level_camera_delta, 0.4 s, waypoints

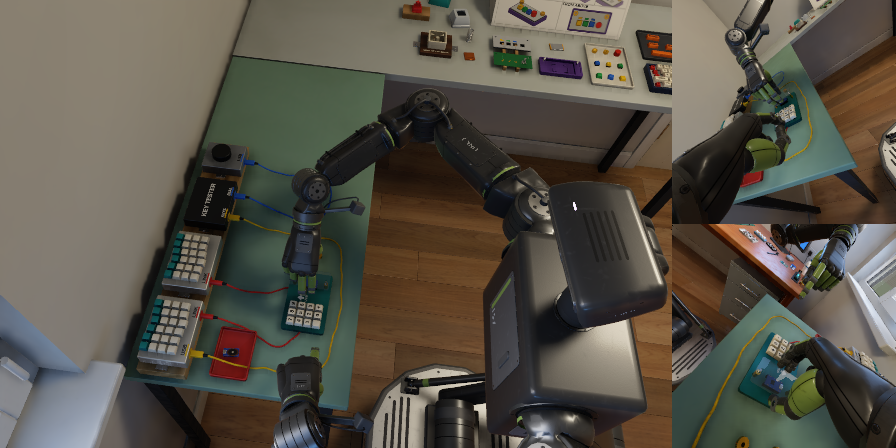R -11 1092 567, 2 100 -3, -15 -3 -99, 42, tips 16 17 124, 24 74 126, 7 74 125, -9 40 64, -22 39 58. L -7 1052 316, 0 99 15, 4 15 -99, 0, tips 33 -78 94, 29 -110 121, 6 -40 64, -10 -38 59, -22 -38 55. Base. Camera 1140, 4 84 55, 100 -4 0

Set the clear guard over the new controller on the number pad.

R501501499500500500485t500504500i500498500m500499500r499500500l501501499 L500500500t500499500i500500500r500500500l500500500 B500500500
